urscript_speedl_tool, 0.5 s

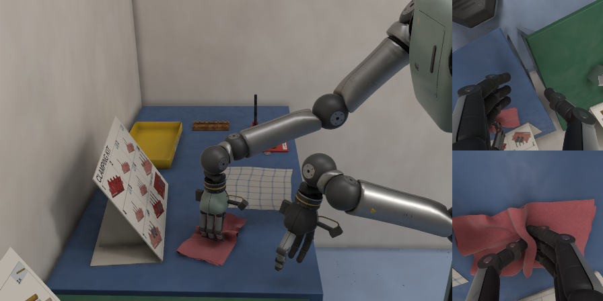R -43 840 1202, -1 100 -2, -36 -2 -93, 1, tips 0 -8 142, 23 6 144, 0 11 146, -23 7 144. L 129 752 974, -29 96 -7, -49 -21 -85, 55, tips 0 37 145, 23 -36 146, 0 -36 146, -23 -36 147. Base. Camera 1699, -1 43 90, 100 2 0

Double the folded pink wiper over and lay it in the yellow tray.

speedl(in_tool([0.000, 0.001, -0.052, 0.00, 0.00, 0.00]), a=5) # right
rq_move(255) # right
set_thumb([0.000, 0.003, -0.001]) # right
set_index([0.000, 0.000, 0.000]) # right
set_middle([0.000, -0.002, 0.000]) # right
set_ring([0.000, -0.002, 0.000]) # right
speedl(in_tool([0.000, -0.001, 0.000, -0.09, -0.16, 0.55]), a=5) # left
rq_move(143) # left
set_thumb([0.000, 0.000, 0.000]) # left
set_index([0.000, 0.000, 0.000]) # left
set_middle([0.000, 0.000, 0.000]) # left
set_ring([0.000, 0.000, 0.000]) # left
set_base([0.000, 0.000, 0.000])
